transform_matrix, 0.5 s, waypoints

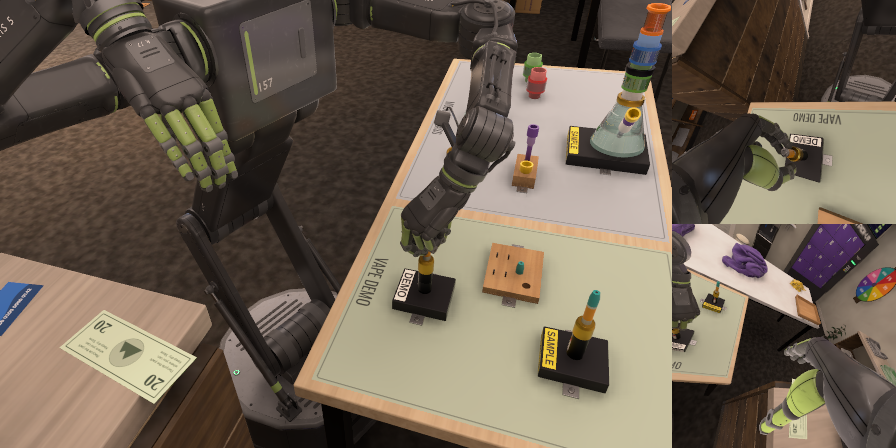R 339 -338 428, 0 0 -100, 100 0 0, 96, tips 15 -12 123, 21 106 124, 4 106 125, -13 107 122, -28 104 102. L 454 -13 141, 3 25 -97, 47 85 24, 21, tips 15 -29 124, 24 -65 125, 6 -65 125, -10 -40 66, -21 -39 59. Base. Camera 838 -587 738, -57 53 -63, 72 69 -7
right matrix: 0.000 1.000 -0.001 0.339 1.000 0.000 0.002 -0.338 0.002 -0.001 -1.000 0.428; gripper: 0.096; thumb: 0.015 -0.012 0.123; index: 0.021 0.106 0.124; middle: 0.004 0.106 0.125; ring: -0.013 0.107 0.122; little: -0.028 0.104 0.102
left matrix: -0.884 0.467 0.031 0.454 0.459 0.852 0.253 -0.013 0.092 0.238 -0.967 0.141; gripper: 0.021; thumb: 0.015 -0.029 0.124; index: 0.024 -0.065 0.125; middle: 0.006 -0.065 0.125; ring: -0.010 -0.040 0.066; little: -0.021 -0.039 0.059
base: 0.000 0.000 0.000

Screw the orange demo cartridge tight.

right matrix: 0.000 1.000 -0.003 0.340 1.000 0.000 0.002 -0.338 0.002 -0.003 -1.000 0.428
left matrix: -0.800 -0.301 -0.518 0.456 -0.302 0.950 -0.086 -0.014 0.518 0.088 -0.851 0.132; gripper: 0.020; index: 0.023 -0.065 0.125; middle: 0.006 -0.064 0.125
